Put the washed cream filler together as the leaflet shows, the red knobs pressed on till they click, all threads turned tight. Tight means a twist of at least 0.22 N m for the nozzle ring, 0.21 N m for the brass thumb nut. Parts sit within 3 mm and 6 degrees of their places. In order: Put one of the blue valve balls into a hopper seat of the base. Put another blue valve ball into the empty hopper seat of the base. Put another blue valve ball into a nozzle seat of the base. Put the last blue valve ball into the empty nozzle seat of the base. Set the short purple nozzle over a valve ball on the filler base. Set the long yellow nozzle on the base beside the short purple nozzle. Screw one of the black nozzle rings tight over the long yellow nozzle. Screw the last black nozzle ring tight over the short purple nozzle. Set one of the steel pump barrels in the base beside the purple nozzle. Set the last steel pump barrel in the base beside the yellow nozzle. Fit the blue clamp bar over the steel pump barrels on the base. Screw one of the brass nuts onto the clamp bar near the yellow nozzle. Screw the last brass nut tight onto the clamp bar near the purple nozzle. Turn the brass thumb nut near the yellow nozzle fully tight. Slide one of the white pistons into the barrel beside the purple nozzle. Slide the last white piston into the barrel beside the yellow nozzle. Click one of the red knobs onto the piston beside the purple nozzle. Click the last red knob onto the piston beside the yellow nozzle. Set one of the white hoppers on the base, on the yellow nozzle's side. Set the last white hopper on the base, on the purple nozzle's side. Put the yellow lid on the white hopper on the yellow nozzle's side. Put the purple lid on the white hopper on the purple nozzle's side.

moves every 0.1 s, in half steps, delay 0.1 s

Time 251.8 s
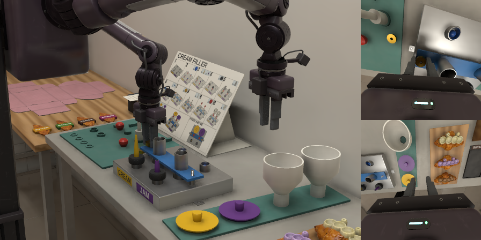C519 R552621581500600500551500414028e511527524 L474673682499600500564501423027e422570721

L498498500500606500500
L498498500500604500500
L498498500500604500500
L498498500500604500500e522472496
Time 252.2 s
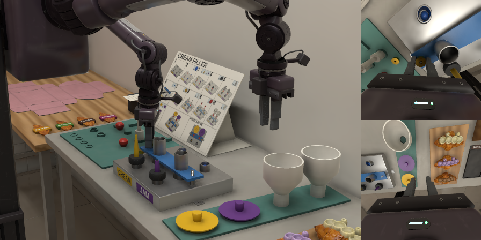C519 R552621581500600500551500414028e511527524 L474673682499600501479501402027e425565721

L498498500500604500500
L498498500500604500500
L498498500500604500500
L498498500500604500500
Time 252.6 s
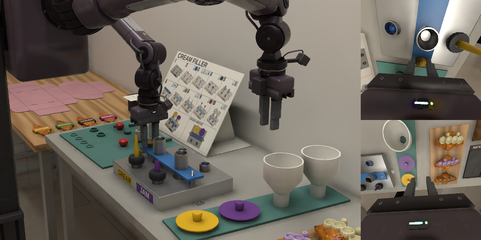C519 R552621581500600500551500414028e511527524 L474673682500600501415501448027e429559720

L498498500500606500500
L498498500500598500500e526468486
L498498500500560500500
L498498500500520500500
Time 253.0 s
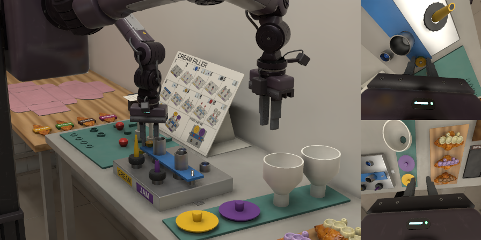C519 R552621581500600500551500414028e511527524 L474673682501600501403501523027e434552718

hold
hold
L498498500500500500510
hold
hold
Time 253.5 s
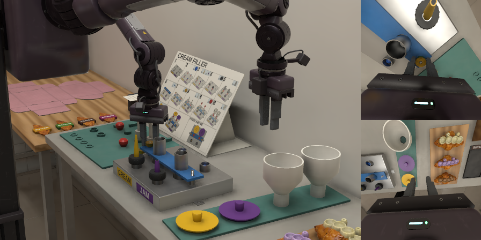C519 R552621581500600500551500414028e511527524 L474673682501600500405501532027e434551718

hold
L496492503500496500500
L495478505500492500500
L490468512500478500500
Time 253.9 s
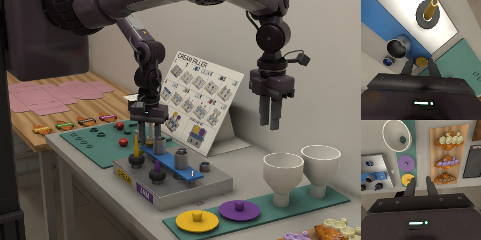C519 R552622581500600500551500414028e511527524 L475672682501600501405501531037e434551718

L489466525500456500500
L488470529500438500505
L487480527500430500500
L491486524500430500500
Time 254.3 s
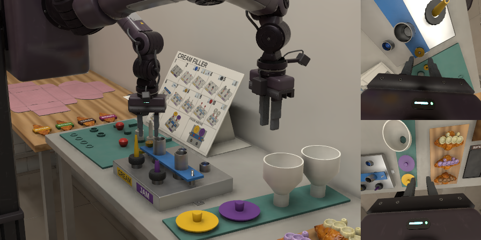C519 R552621581500600500551500414028e511527524 L473665686501600501400501500037e428548722

L492490522500430500500
L492492520500428500500
L490492519500428500500
L490492519500430500500
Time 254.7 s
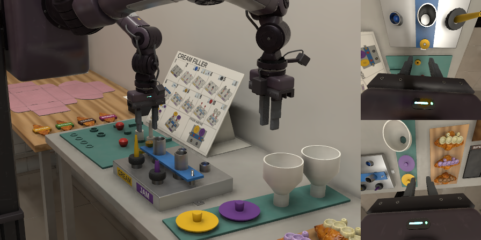C519 R552621581500600500551500414028e511527524 L472663691500600501415501448042e421550725

L492494518500430500500
L492496518500428500500
L492496518500428500500
L492496520500428498500e483504506
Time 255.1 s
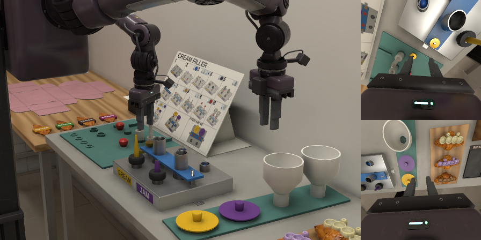C519 R552621581500600500551500414028e511527524 L470662695499600501455500411042e416553727

L490498520500430500500
L490500522500430500500
L490506522500428500500
L491518524500432500500
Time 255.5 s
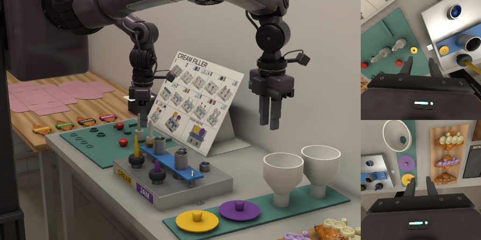C519 R552621581500600500551500414028e511527524 L469662700499600500508500400042e412554728

L489534527500438500500
L491550524500452500500
L493564514502474500500
L497560505
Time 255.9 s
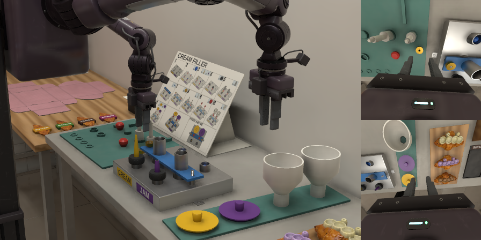C519 R552621581500600500551500414028e511527524 L467669705499600499553500415042e409560728

L496544501500500498500
L498524498500500498500
L498508498
hold
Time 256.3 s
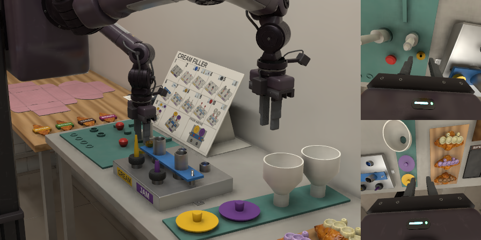C519 R552621581500600500551500414028e511527524 L467680706500600500556500417042e411565727

hold
hold
L498512500
L496524501e517508492
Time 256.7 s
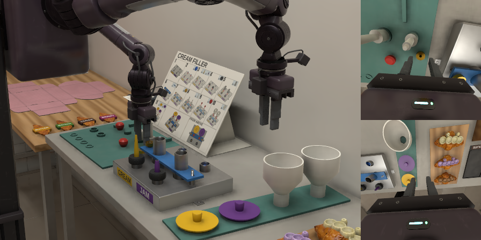C519 R552621581500600500551500414028e511527524 L467680706500600500556500417042e411565727

L496530499
L498530500
L496528501
L496520499
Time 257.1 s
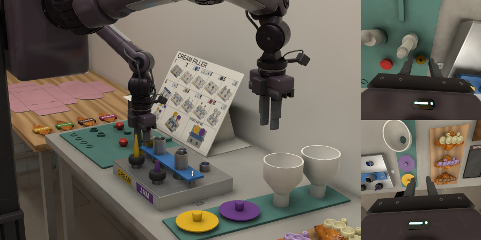C519 R552621581500600500551500414028e511527524 L466687706500600500556500417042e413567725

L498510500
L498502500
hold
L498498498500502500460
L498498500500502500460
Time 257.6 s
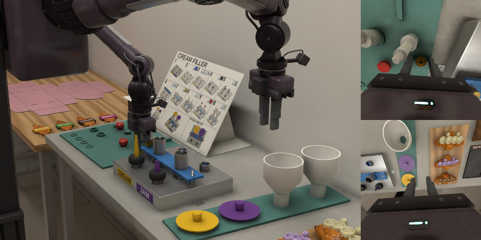C519 R552621581500600500551500414028e511527524 L466689706500600500556500417042e414569724

L498498500500500500460
hold
hold
L498500498500500500472
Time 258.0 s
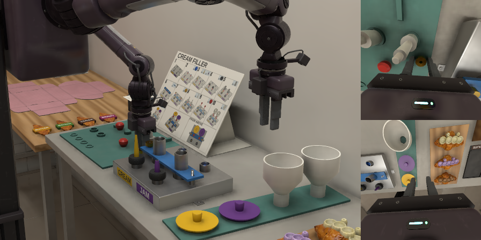C519 R552621581500600500551500414028e511527524 L466689706500600500555500417035e414569724

hold
hold
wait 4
L498482498
L498460498
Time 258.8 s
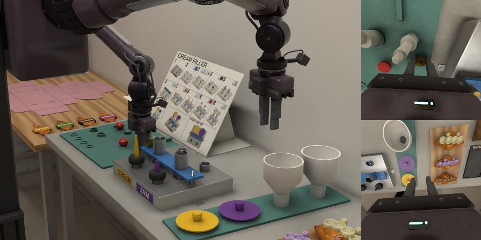C519 R552621581500600500551500414028e511527524 L466689706499600500555500417027e414569724

L500434502
L500416498500498500500
L506408480500492500500
L518410459500486500500
